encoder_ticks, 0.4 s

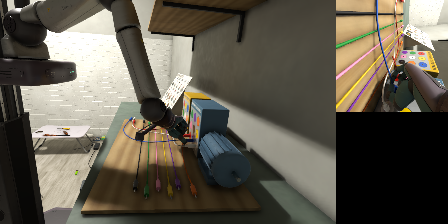R joints 13 74 -3 83 -82 -52 -35, 643 -4 860, 73 6 -68, -11 99 -4, 0, tips 19 37 105, 21 53 107, 7 45 63, -10 42 56, -22 42 51. Torso joints 828. Base. Camera 558 -652 1154, 0 97 -26, 100 1 6
2199,2891,2011,2996,1120,1455,1651,0,19,37,105,21,53,107,7,45,63,-10,42,56,-22,42,51,828,0,0,2048

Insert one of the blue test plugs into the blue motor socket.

2201,2884,2009,3005,1120,1453,1651,9,17,29,107,18,65,108,7,43,73,-10,40,64,-21,39,59,828,0,0,2048
